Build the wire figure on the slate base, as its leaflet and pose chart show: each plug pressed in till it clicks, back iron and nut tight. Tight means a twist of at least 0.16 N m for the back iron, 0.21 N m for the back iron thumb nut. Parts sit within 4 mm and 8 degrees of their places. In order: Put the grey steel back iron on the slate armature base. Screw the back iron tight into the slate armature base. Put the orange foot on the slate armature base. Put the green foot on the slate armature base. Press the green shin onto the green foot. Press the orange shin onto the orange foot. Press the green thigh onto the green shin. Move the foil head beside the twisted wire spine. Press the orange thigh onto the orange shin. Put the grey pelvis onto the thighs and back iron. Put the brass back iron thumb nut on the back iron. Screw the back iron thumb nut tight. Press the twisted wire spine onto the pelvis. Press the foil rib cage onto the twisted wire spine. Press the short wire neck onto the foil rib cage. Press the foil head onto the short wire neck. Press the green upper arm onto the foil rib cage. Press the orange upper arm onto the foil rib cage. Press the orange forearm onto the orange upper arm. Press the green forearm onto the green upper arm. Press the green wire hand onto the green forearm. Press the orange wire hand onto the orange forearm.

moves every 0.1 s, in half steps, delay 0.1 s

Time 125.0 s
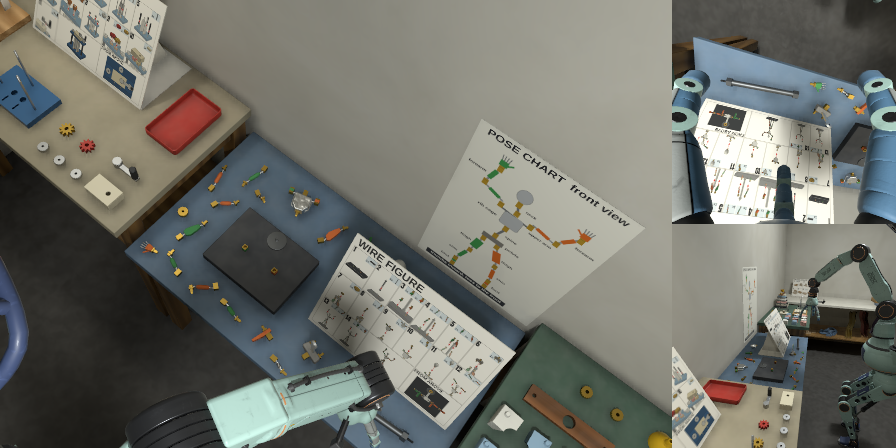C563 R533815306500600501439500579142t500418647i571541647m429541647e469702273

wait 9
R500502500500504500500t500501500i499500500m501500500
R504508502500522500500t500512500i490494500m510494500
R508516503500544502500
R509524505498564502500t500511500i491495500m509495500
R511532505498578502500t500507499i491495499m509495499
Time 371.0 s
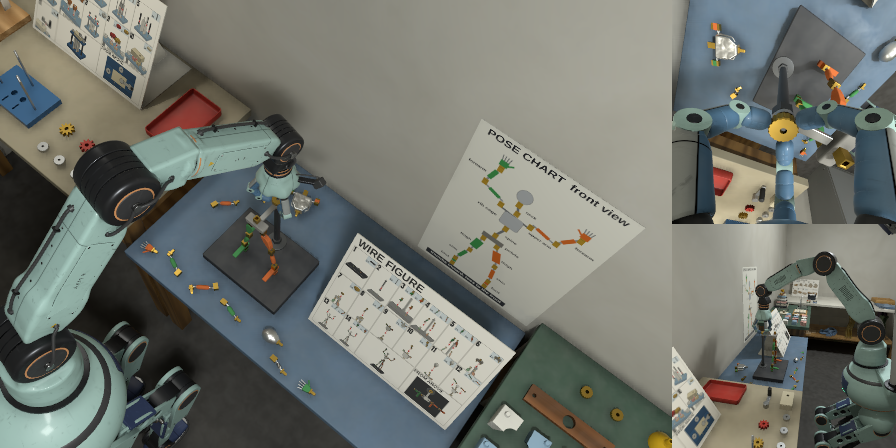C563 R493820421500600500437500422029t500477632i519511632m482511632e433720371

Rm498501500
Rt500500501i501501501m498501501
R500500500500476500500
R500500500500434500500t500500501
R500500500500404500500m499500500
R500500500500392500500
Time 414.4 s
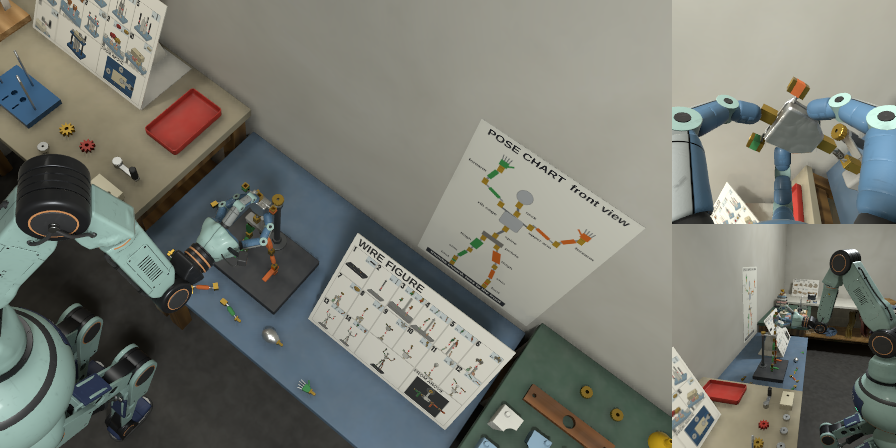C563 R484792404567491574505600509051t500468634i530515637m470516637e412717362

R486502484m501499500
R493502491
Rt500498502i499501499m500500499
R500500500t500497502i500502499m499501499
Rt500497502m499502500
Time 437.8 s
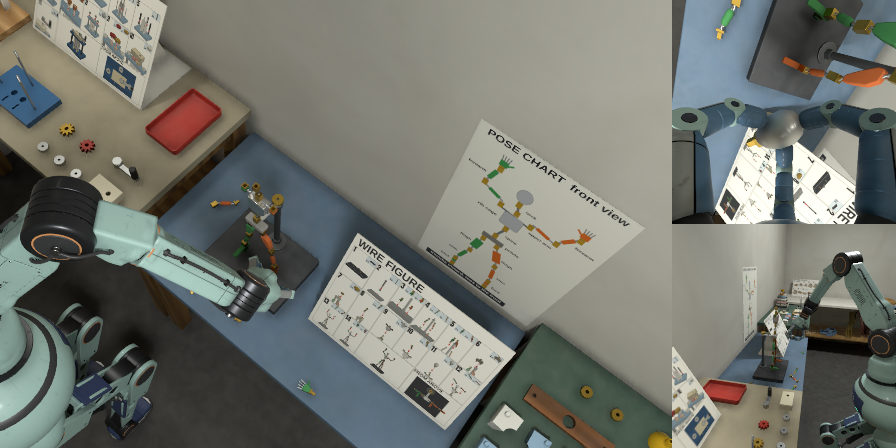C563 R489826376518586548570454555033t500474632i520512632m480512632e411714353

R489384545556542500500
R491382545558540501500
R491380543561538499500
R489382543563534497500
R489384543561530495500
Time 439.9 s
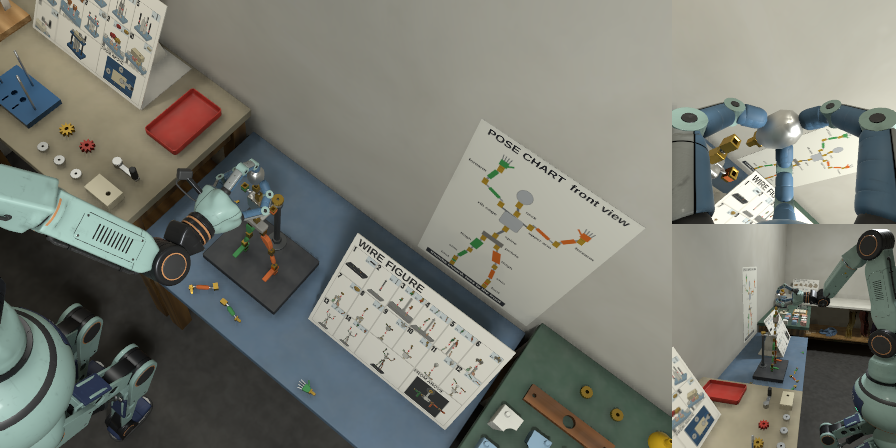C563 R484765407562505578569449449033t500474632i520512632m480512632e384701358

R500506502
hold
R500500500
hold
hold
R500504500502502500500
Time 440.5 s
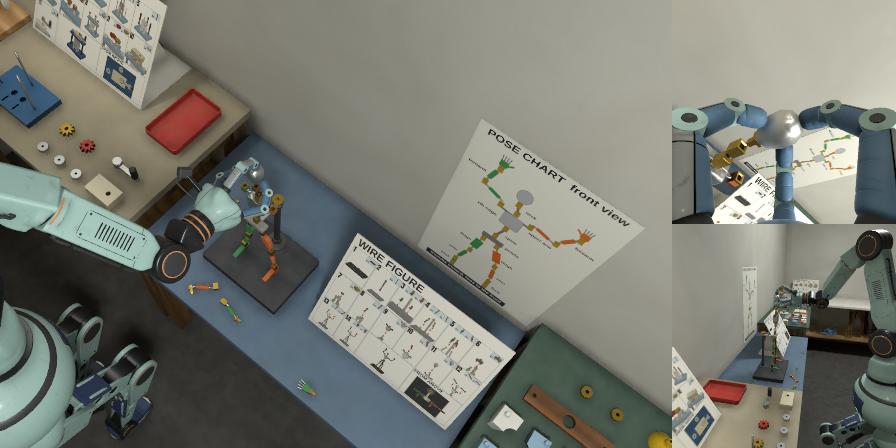C563 R484766408562505578569449449033t500474632i520512632m480512632e384702358

R500508498504504500500
R498510498
R498512500t500509495i490494496m512492492
R500514500
R500514500
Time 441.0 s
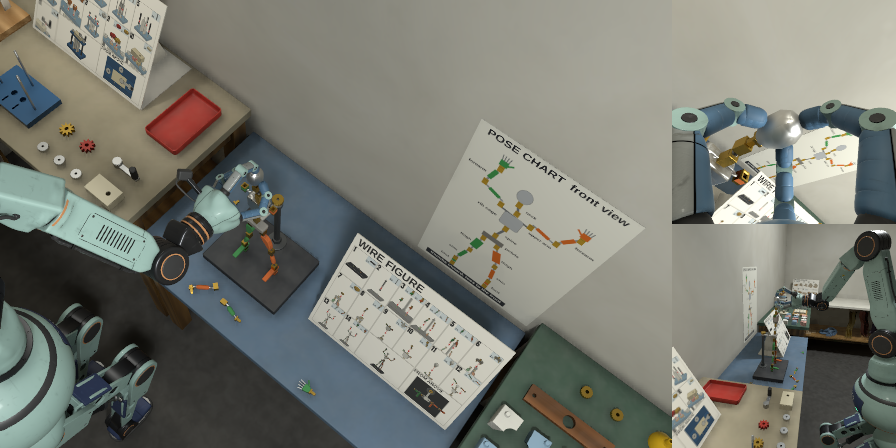C563 R484768408563503577568450446033t500474632i520512632m480512632e385702358

R500514500
R500512500
hold
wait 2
R500506500
hold
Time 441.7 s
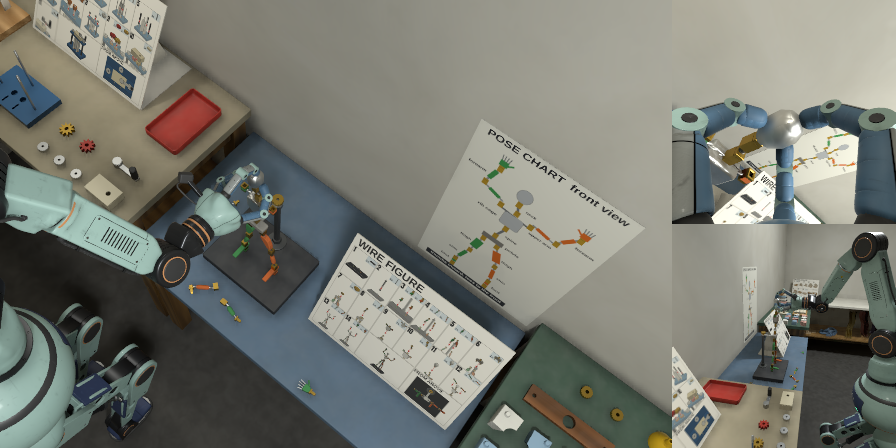C563 R484771408563503578568450446033t500474632i521512632m480512632e388703358

hold
R500502500i489494494m511490492
R500498500
hold
hold
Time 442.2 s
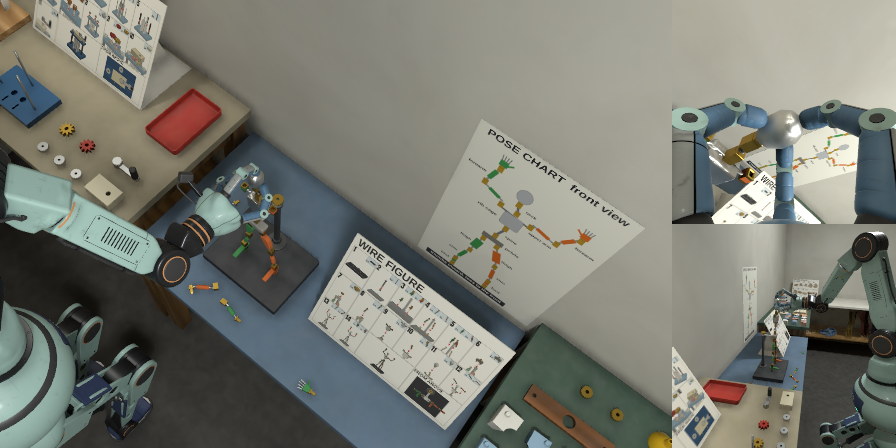C563 R484771408563503577568450447033t500474632i520512632m480512633e388703358

R498498500t500507496i492496496m509493494
Rt500502499i497498499m503498498
Rt500499500i501500500m499501500
R498498498t500497500i503502500m497502500
R491498489t500495500i505503500m496503500
R486498482t500494500i506503500m495503499
R487498486t500497500
Rm498501500
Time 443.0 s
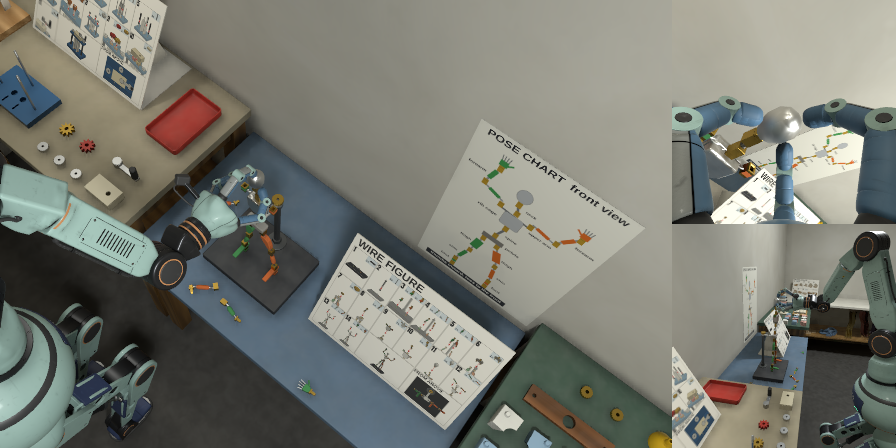C563 R482770405563503577568450447045t500468632i525515632m474515633e386702358

Rt500501500
hold
R496502498t500504500i496498500m504497500
R480506484499496506500
R460516477498490514500m504497500
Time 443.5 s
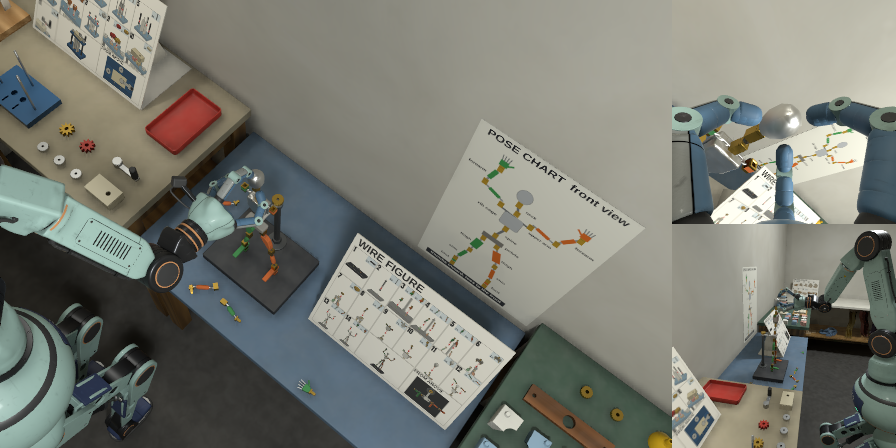C563 R481770405563504578569451447043t500470632i526515632m475515633e385702358

R446542498492478533500t500506500i496498500m504497500
R442568528486470553500i496498500m504498500
R440586546479468564500t500501500i498499500m502499499
R440596553474470569500t500503498i494496497m506497496
R441602558468476567500t500500499i498499499m502499499
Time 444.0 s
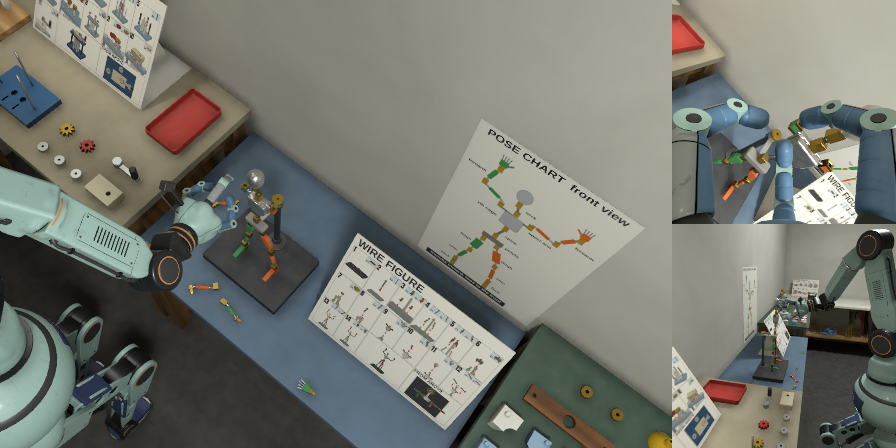C563 R465787410536534587593481469032t500476632i521512632m480512632e384701357

R443602560465480562500t500504498i494496497m506496497
R449592557466486552500t500500501i500500501m500500501
R454582549467492543500t500503500i496497499m504498499
R463566540470494531500t500499502i503502503m496502503
R470550531477496522500
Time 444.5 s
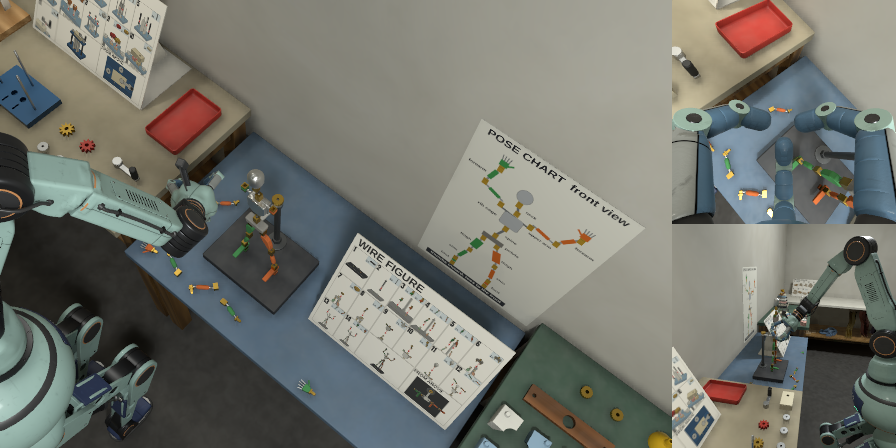C563 R451813424499567574596522481023t500479631i516509630m484509630e393707364

R484528516486498513500i504502502
hold
R500500500
R500500500
B499500500
B490500500
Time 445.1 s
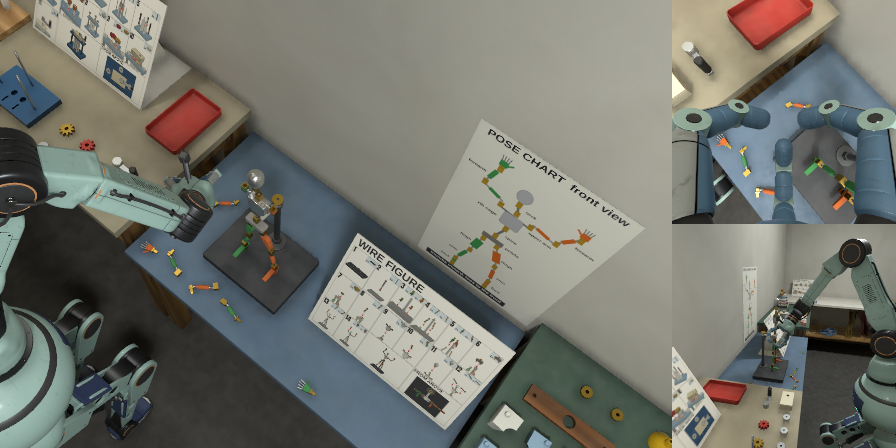C563 R448819427493573568594528480030t500477633i520511633m480511633e396709367

B475502501
B461503502
B455504502
B458503502
B470502501
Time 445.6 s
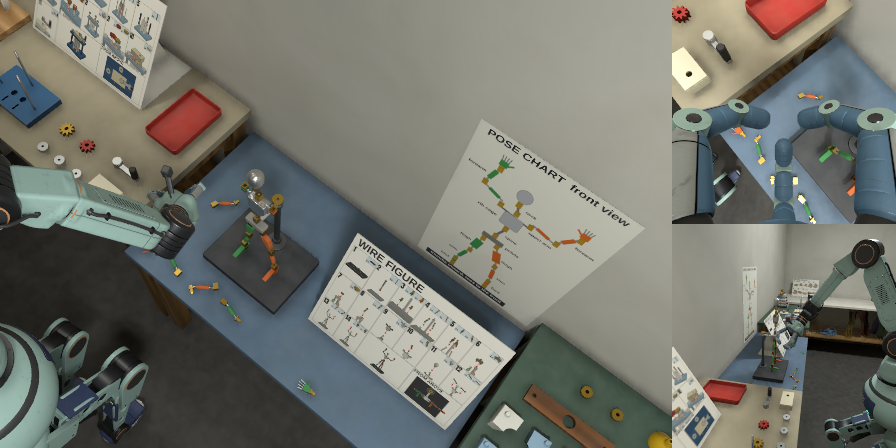C563 R438818416493573568594528481030t500477633i520511633m480511633e387709356

B487501500
hold
hold
hold
hold
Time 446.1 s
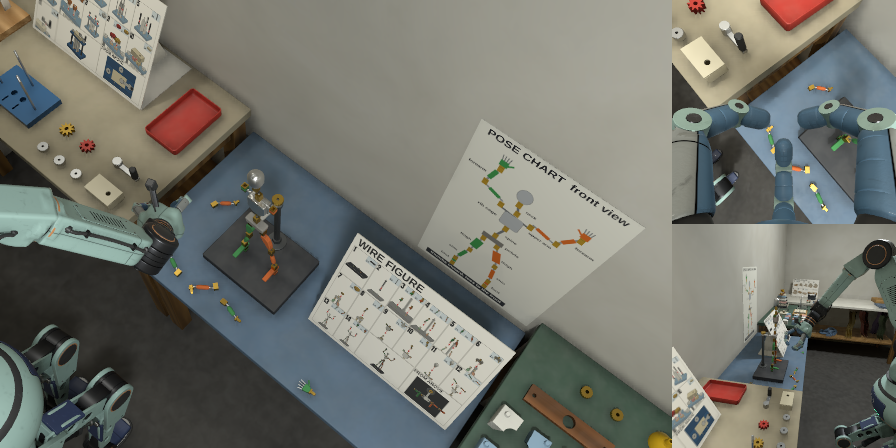C563 R433819411492573568594528481030t500477633i520511633m480511633e382709350

hold
hold
R498526498485502506500
R495556493471502511500
R493580491458504511500
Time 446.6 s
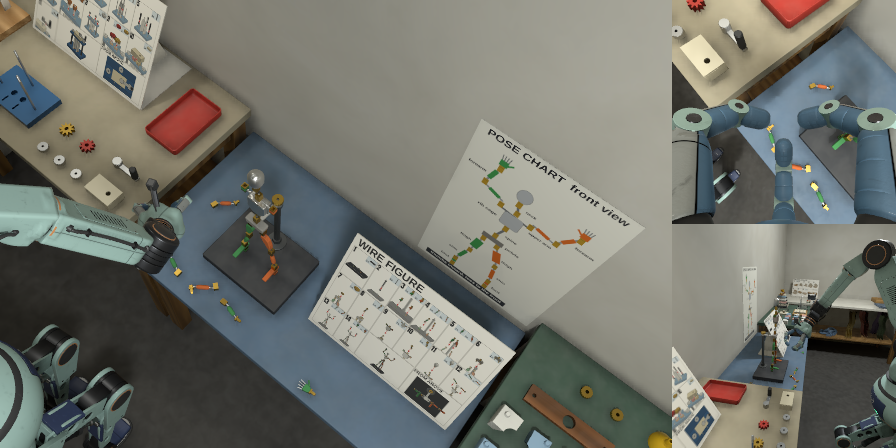C563 R433821410491576565594529479030t500477633i520511633m480511633e383710351

R491594491452506511500
R489602489449506506500
R489606489448506500500
R491596491456506495500
R493586491465506492500
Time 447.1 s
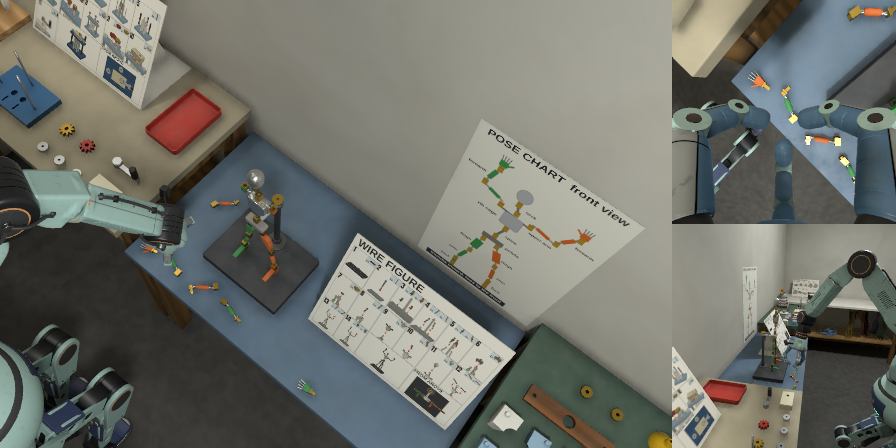C563 R430847406487595528590524463030t500477633i520511633m480511633e391720363

R493568493473504493500
R493552495481502494500
R496530498491500495500
R498510498496500498500
hold
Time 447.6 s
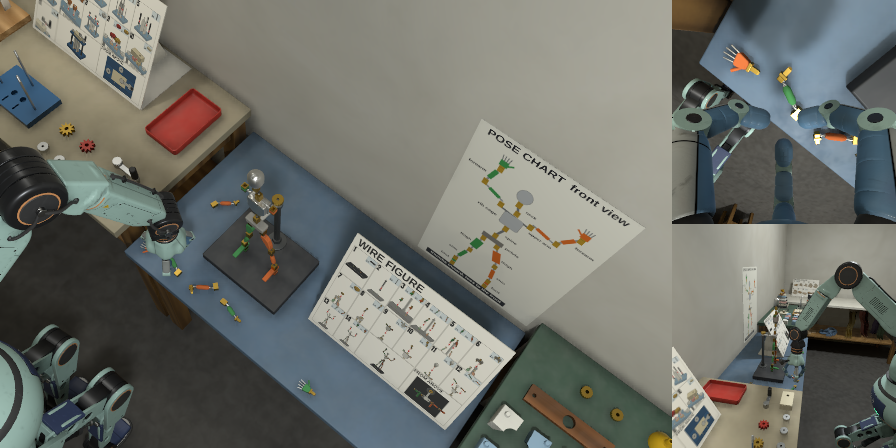C563 R429864404492599507590510457030t500477633i520511633m480511633e395729372

hold
R502520500
R502540502
R500550502
R498550502
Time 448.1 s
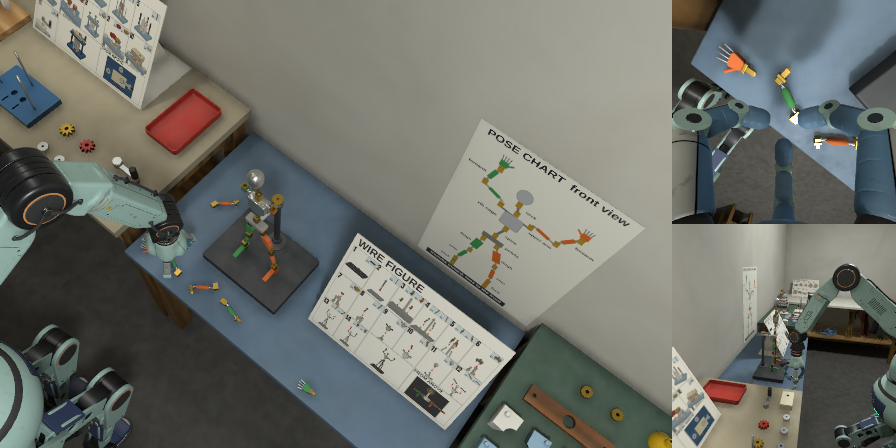C563 R429868404492600506590510457030t500477633i520511633m480511633e397732374

R498546500
R500540500
R500532502
R500522502
R500514500
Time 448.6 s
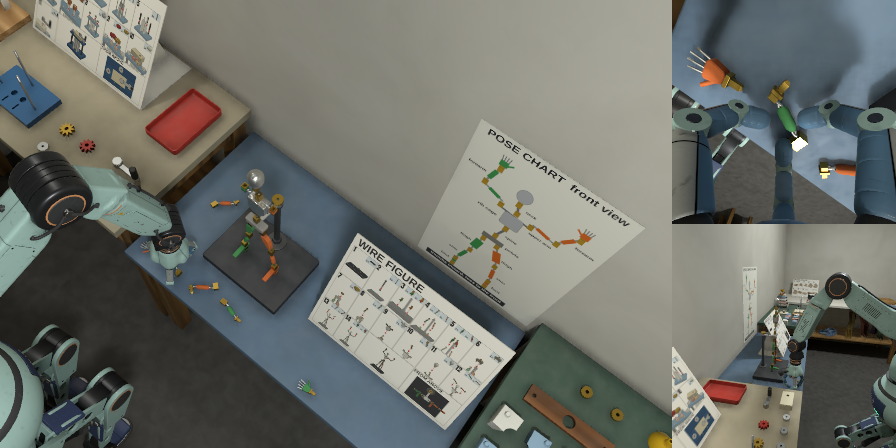C563 R429880405492600506590510457030t500477633i520511633m480511633e401741378

hold
hold
hold
Rt500506500i495498500m505498500
hold
Ri495498500m505498500
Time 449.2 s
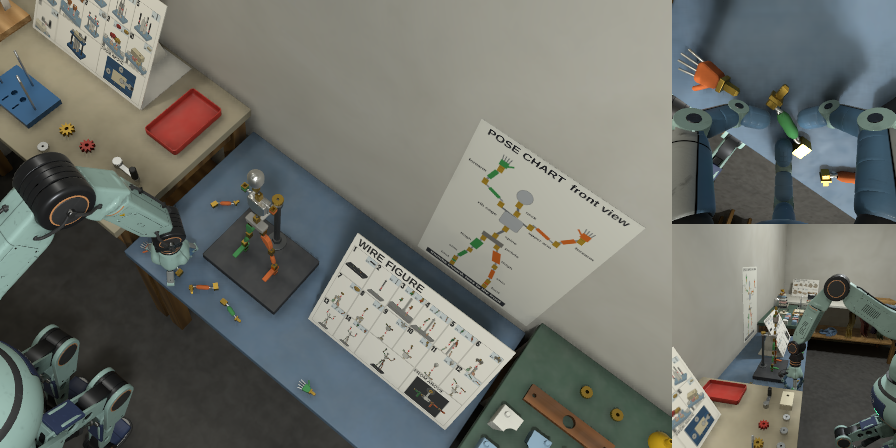C563 R429882405492600506590509457026t500480633i518511633m482510633e402742378

Rt500504500i496497500m505497500
Rt500503500i496497500m505497500
Rt500504500i496497500m505497500
Rt500500499i499499499m501499499
Rt500503497i494497496m505497496
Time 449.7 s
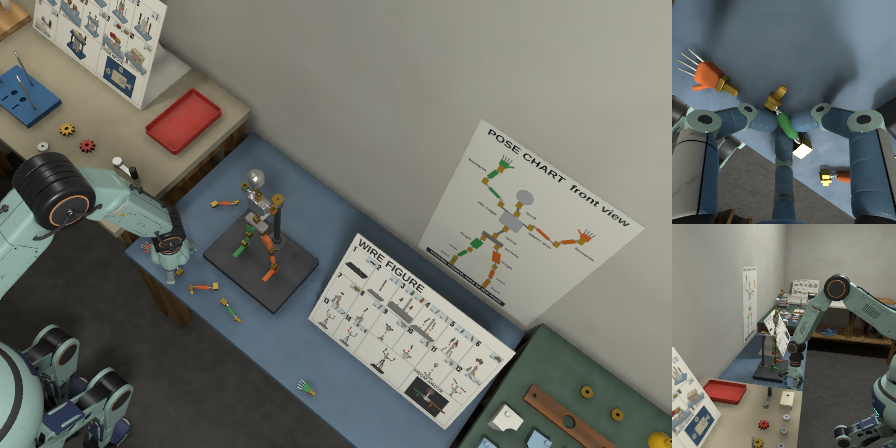C563 R429882405492600506590509457015t500485633i514508634m487507634e402742378

Rt500506495i490494492m510495492
Rt500509494i487493490m512494491
hold
Rm510498494
Ri488493492
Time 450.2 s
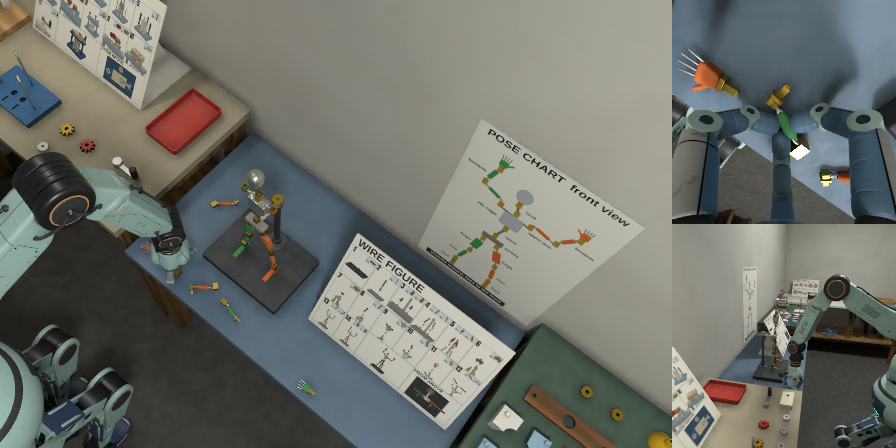C563 R429882405492600506590509457010t500487631i513507632m490502630e402742378

Rt500502498i493494495m505504498
Rm505505498
Ri492493495m505505499
Ri491493494m506505499
hold
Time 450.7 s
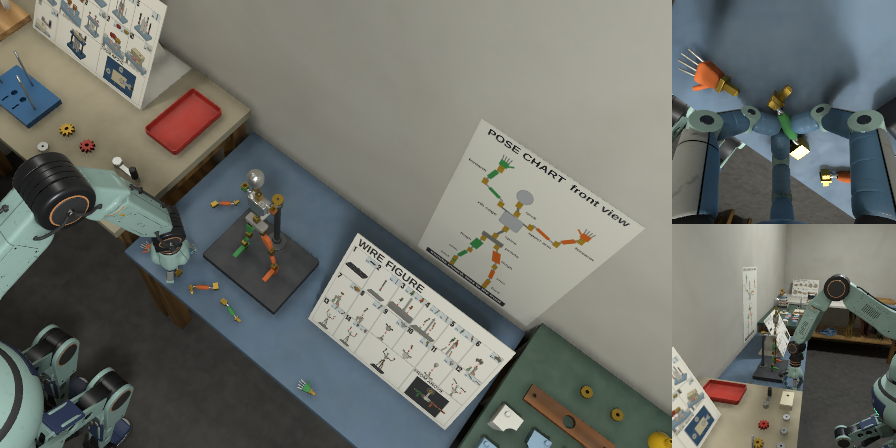C563 R429882405492600506590509457009t500488631i513508632m490502630e402742378

hold
hold
Ri491492493m506506498
hold
R500498500
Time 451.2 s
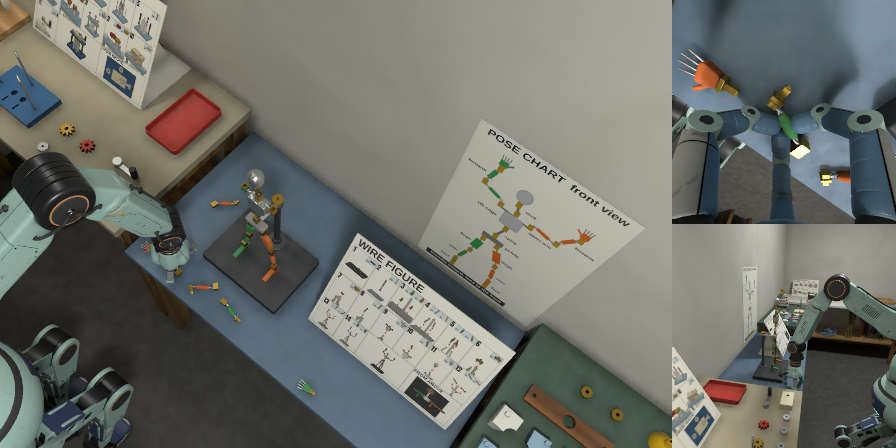C563 R429882405492600506590509457009t500488631i514508632m491502630e402742378

hold
R500492500
R500484500
R498474500
R498468498
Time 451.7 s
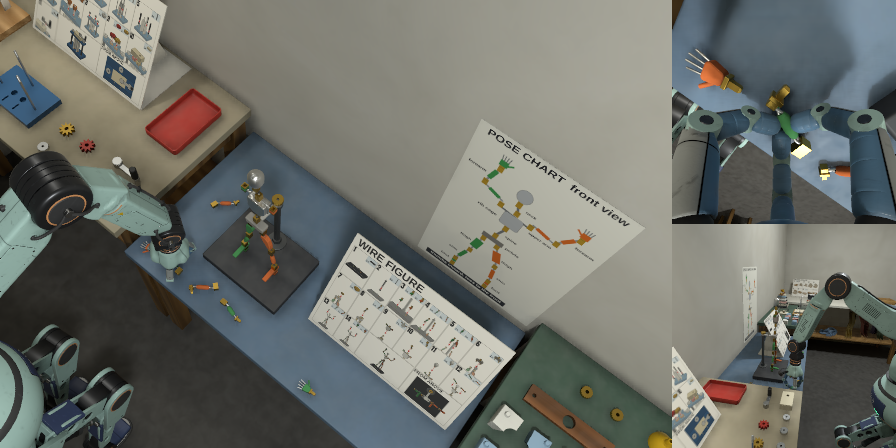C563 R429879405492600506590509457009t500488631i514507631m491502630e401740378

R500472500
hold
Ri491492493m505506499
R502500500
hold
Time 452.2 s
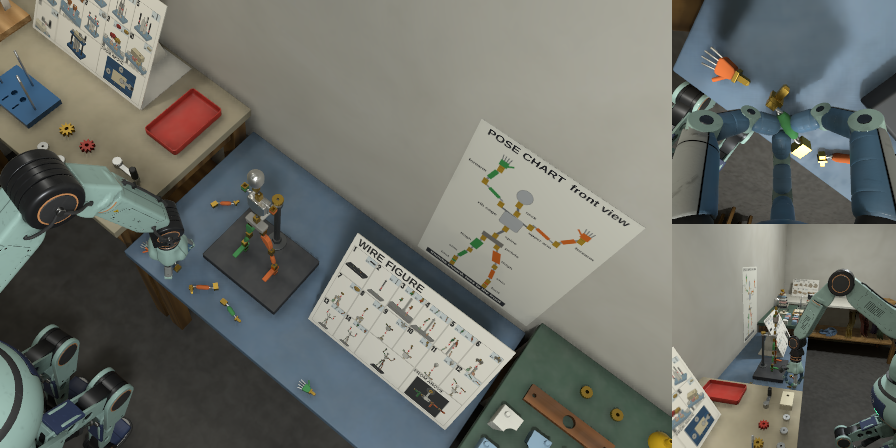C563 R429875405492600506590509457010t500487631i514507631m491503630e399737376

R504482500502508500500i491496495m505500496
R510454501506524503500
R516432500511544507500
R524422501517564512500
R532416502522578517500
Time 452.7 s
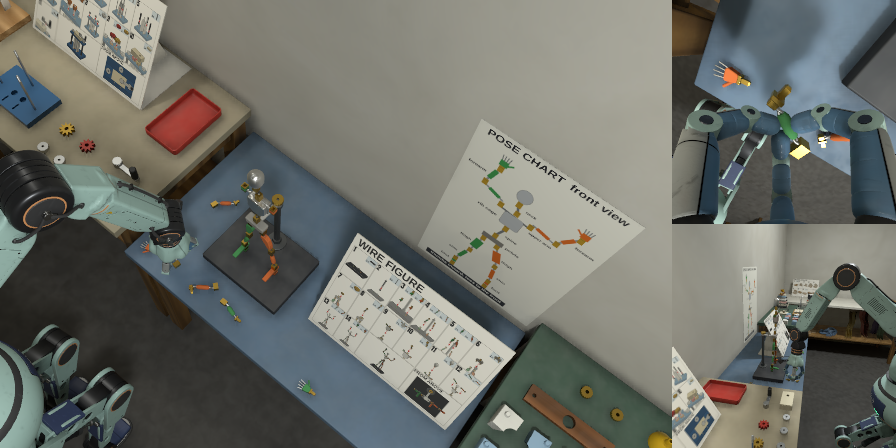C563 R432862405491598517572518432010t500487631i513508631m490502630e396728369

R534414502526584519500i492494495
R534412502530586523500
R536412504533584526500t500504497i490493494m507501496
R538414504535580528500i489493493m508500495
R538412502539578531500t500506496i488492492m509499494
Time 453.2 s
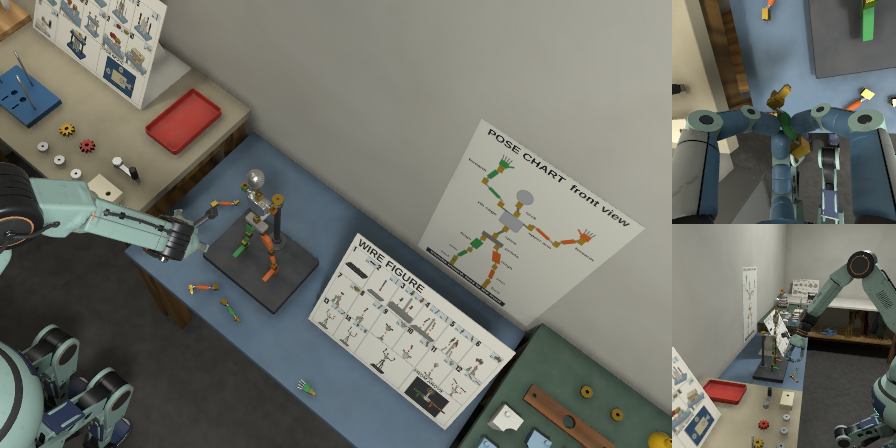C563 R442838407496587549499549413009t500487631i513508631m490502630e392717356

R538410502543578531500
R540408505547576532500
R540410505548570534500t500505496m509501495
R540408503552566534500
R544404503559566533500
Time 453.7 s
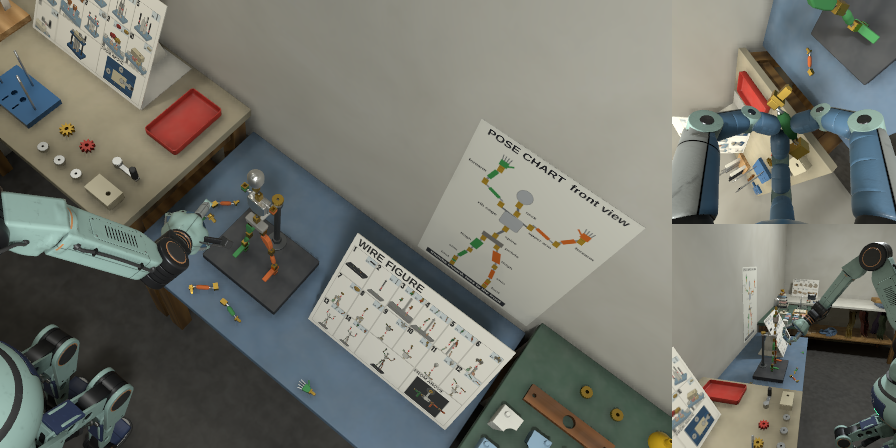C563 R452814408516563576439567457009t500488631i513508631m491501630e386711349

R544404501561562531500
R544402501565558532500
R548400503569556530500
R548406505569550526500
R544414505566540522500
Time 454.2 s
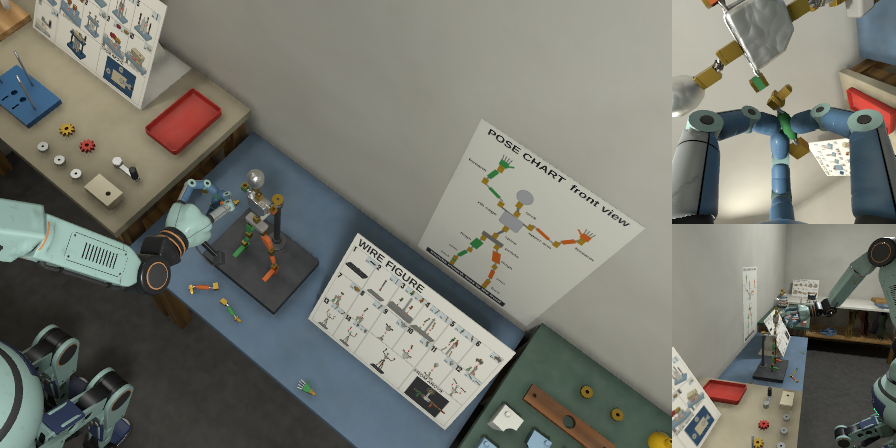C563 R467783408552518584419542541009t500488631i513508631m491501630e379706346

R537434512555530514500
R529462525541520509500i489491492m509502495
R519486526526512505500
hold
R500500504502502500500t500502498i492493495m506505498
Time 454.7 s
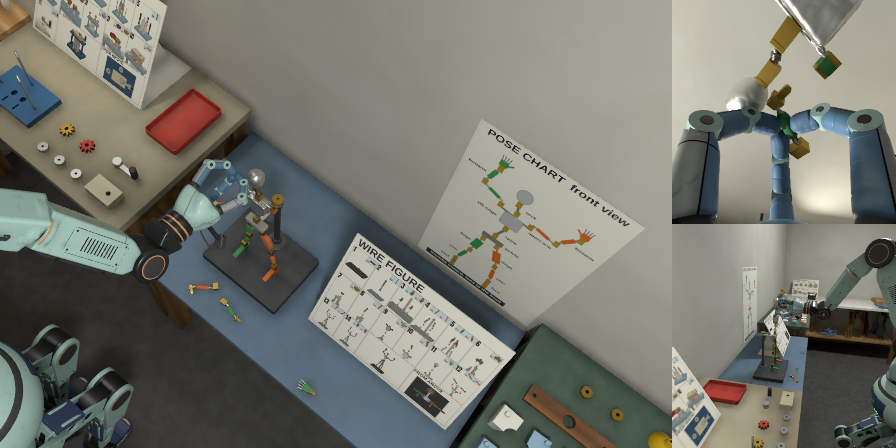C563 R474773412565497576425518564009t500488631i514507631m491501630e380708349

Rt500503498
hold
hold
R501508512
R499514524498500498500
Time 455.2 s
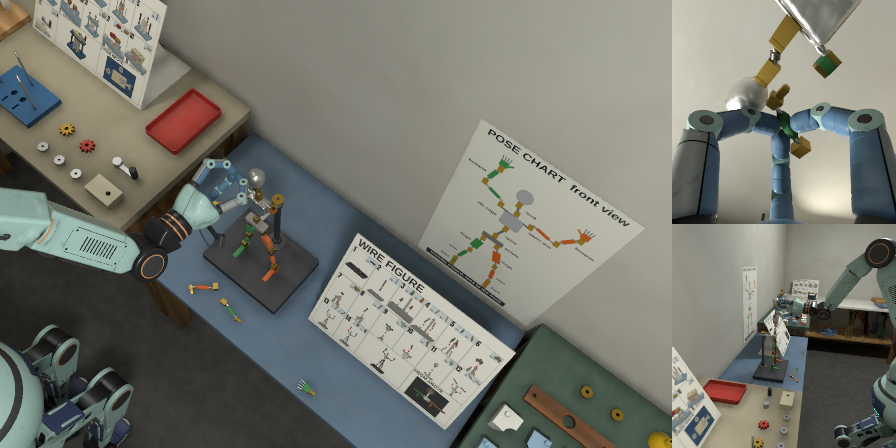C563 R474773413565496576426518565009t500488631i514507631m491501630e381708350

R497516528i491493494
R499516522t500504497i489492493m507504497
R501514512t500502498i491493495m506505499
R502508504
hold
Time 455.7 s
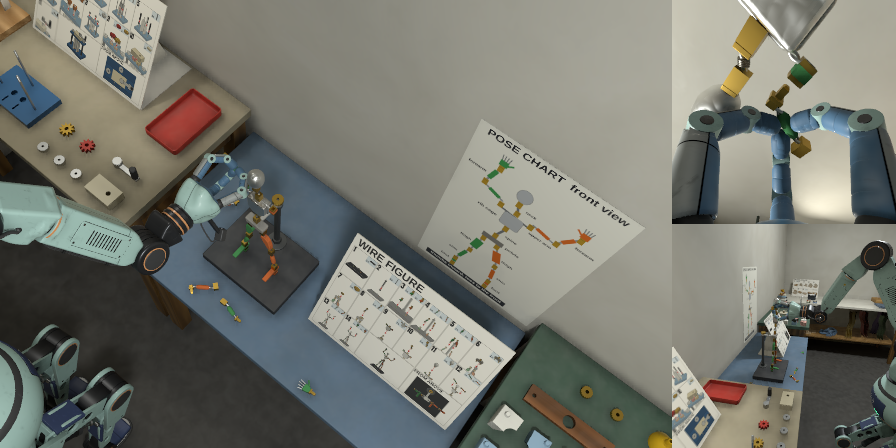C563 R474777417565496576426519565009t500488631i514507631m491502630e383710352

Ri490496495m505500496
hold
hold
R498504498498500502500
R496508496498500504500i491494495
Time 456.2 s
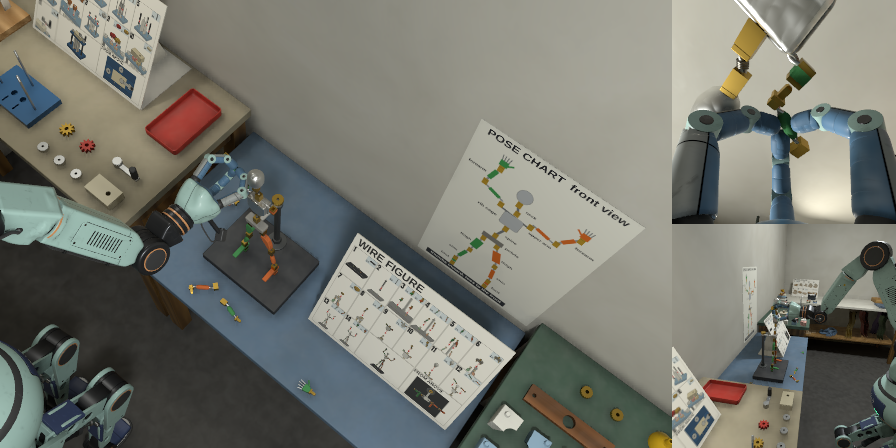C563 R474777417565497576426519564009t500488631i513508632m490501630e383710352

R498512498
R500514500m506502497
R500514500
R498514500i491494494
R500514500i491495495
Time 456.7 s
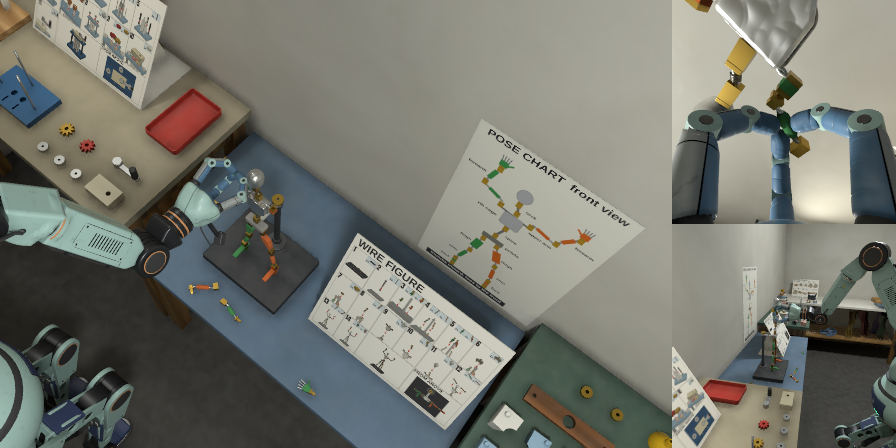C563 R473781417565498576426518564010t500487631i514507632m491501630e385711353

R500514500m505502497
Rt500504497i490494494m506501496
Rt500505496i489493493m508500495
Rt500506496i488493492m509500494
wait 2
R502504500
R502500500
R500498500
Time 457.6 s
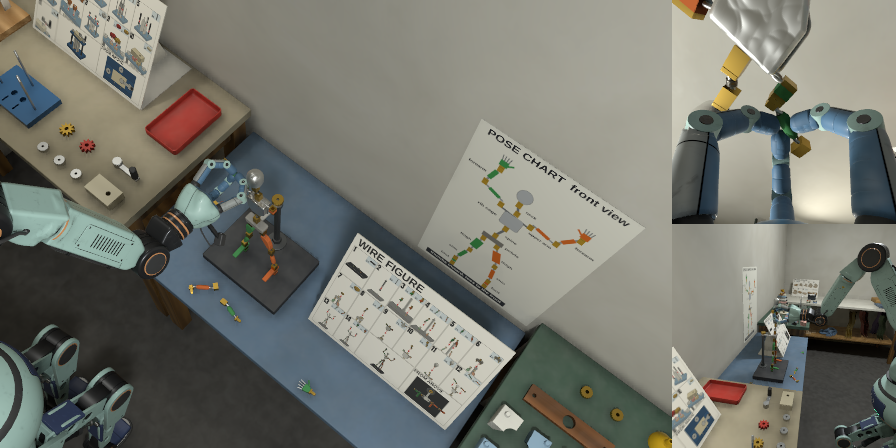C563 R473782417565498576426519564009t500487631i513507631m490502630e385712353

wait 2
R500500500t500505496i490494494m507501496
Rt500502498i494496497m504501498
Rt500501499i498498499m501500499
R500502500t500499500i501500500m499501500
Rt500497500i502501500m498502500
Rt500498500
hold
Rm499501500
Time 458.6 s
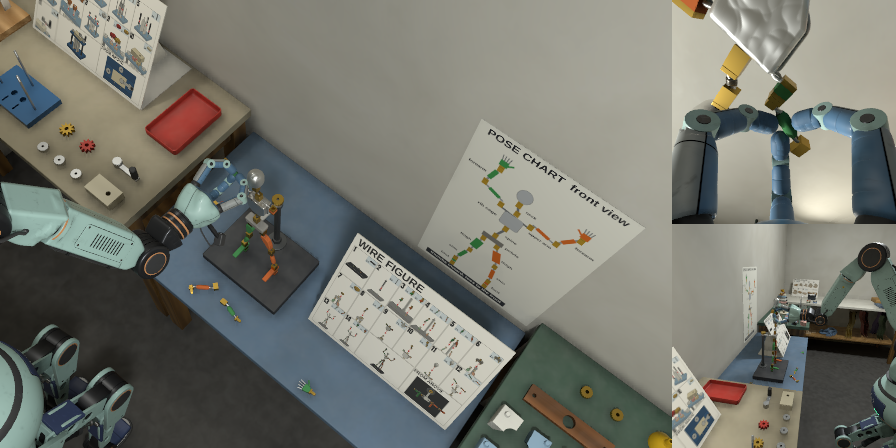C563 R473782417565498576426518564014t500485631i516508632m488503630e385712353

R500500500i498499500
R498500498
R491500491t500499500
R486500482
R487500486
R494500495m498502501
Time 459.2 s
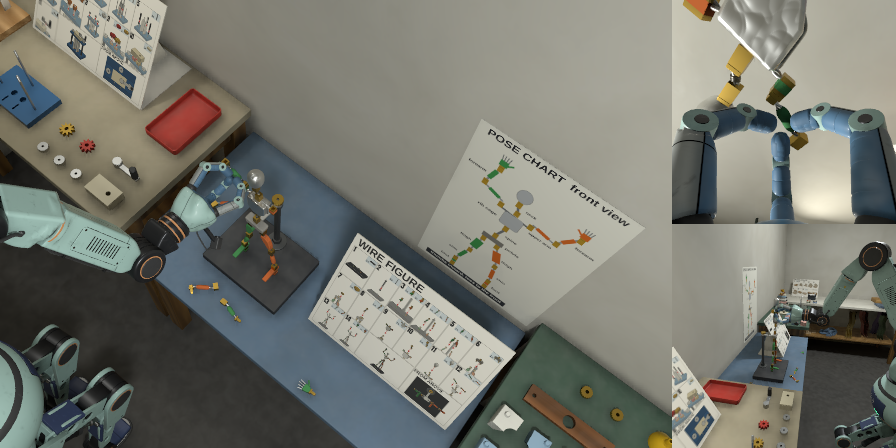C563 R471782414565498576426518564014t500484631i514507632m488503630e384711352

Rt500500501i500501500m498504502
Rt500499501m498504502
R498500498498498500500t500494501i506504501m493506502
R484510482489494493500t500494501m494505501
R470522466476490485500
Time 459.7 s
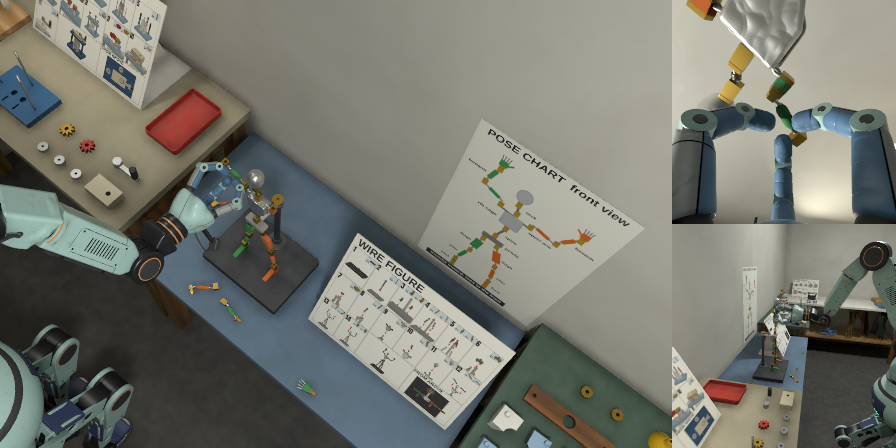C563 R469783413564500577425522562025t500479632i518510633m483509632e384710351

R471536469457482471500t500498500
R480550482440474459500
R487558488433466452500
R487560488433460450500
R487558486437458449500
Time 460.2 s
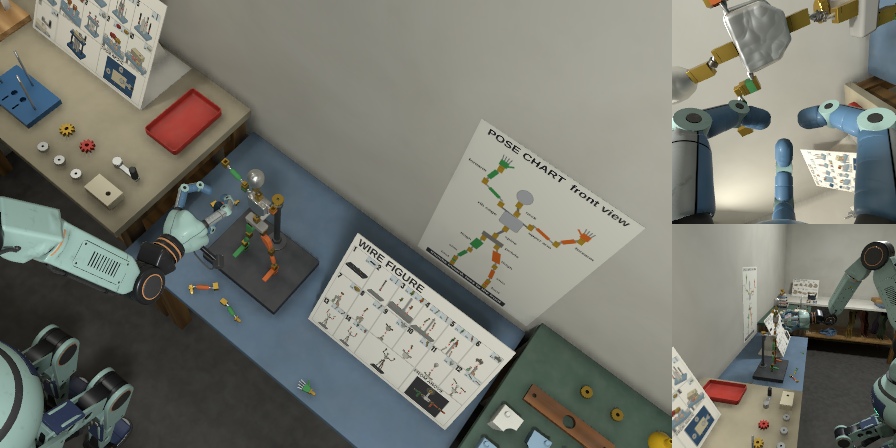C563 R464795408549520585431568524029t500478632i520511633m481511632e385710348

R489556487440454447500
R489554489442450445500
R489554489446446446500
R489550489450444448500
R489550489452440446500
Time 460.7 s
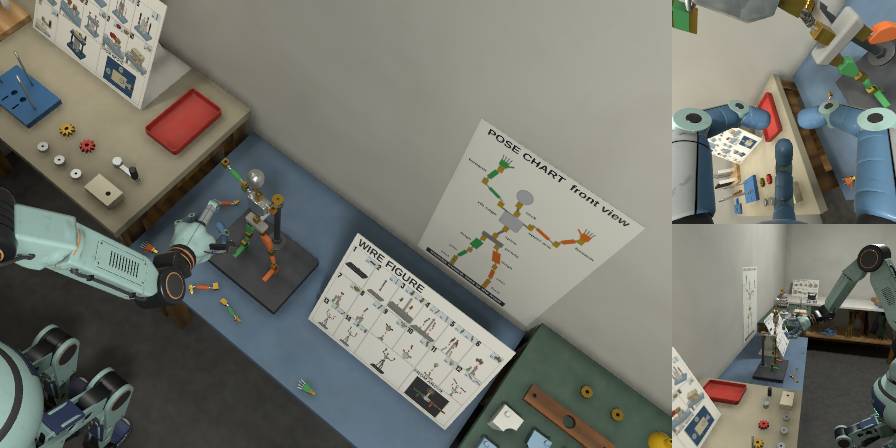C563 R460811405527547584478588457029t500478632i520511633m481511632e390712346

R489550489456438449500
R489550489458434449500
R489548489460432449500
R489548491463432452500
R489548491465428454500
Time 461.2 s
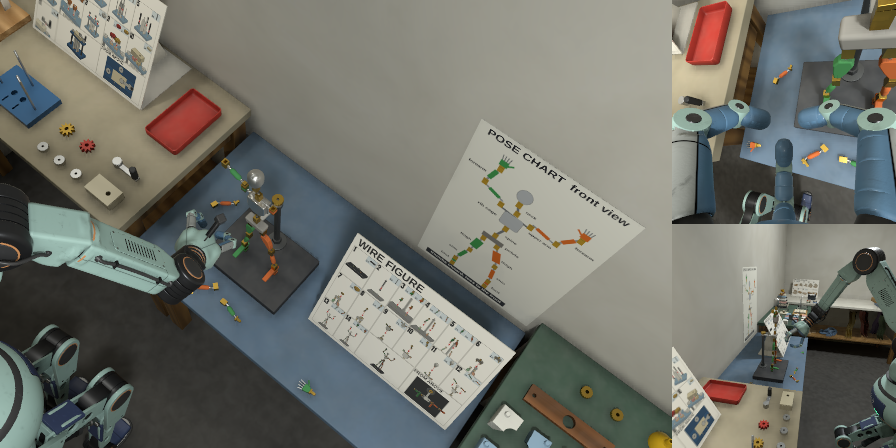C563 R456825401509571570552557436029t500478632i520511633m481511632e394715348

R491546489467426456500
R491546489469424458500
R489546491470422460500
R491546491472420463500
R491546491474418467500
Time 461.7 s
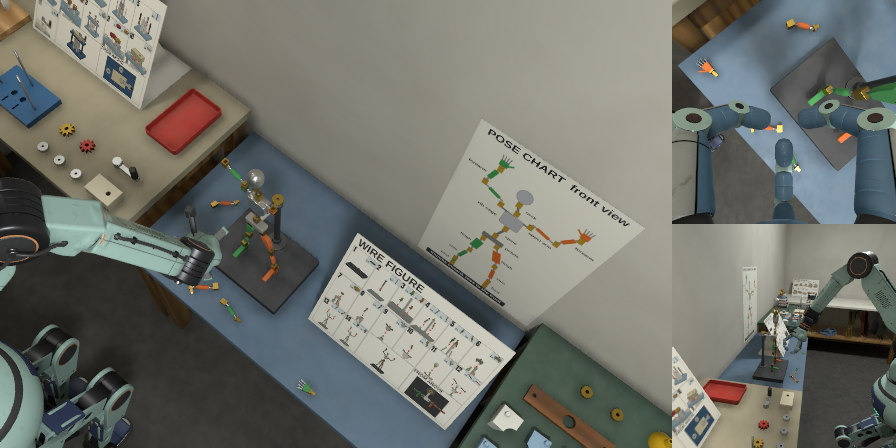C563 R453838398499588548598511482029t500478632i520511633m481511632e397719352

R491546489475416469500
R491546491475416471500
R491546491477414473500
R491544491478414477500
R491544491478412481500
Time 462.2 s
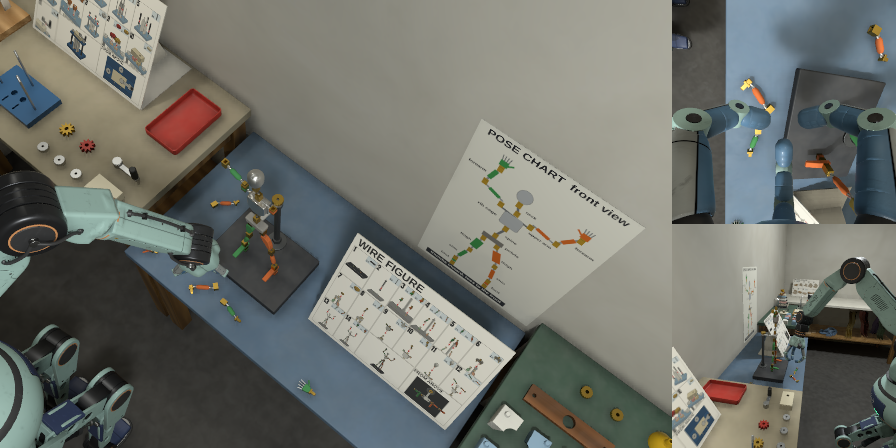C563 R451851395496597524580489559029t500478632i520511633m481511632e400725359

R491544491478414483500
R493540491481422486500
R493536493485430490500
R494530495487442492500
R494522495489458495500
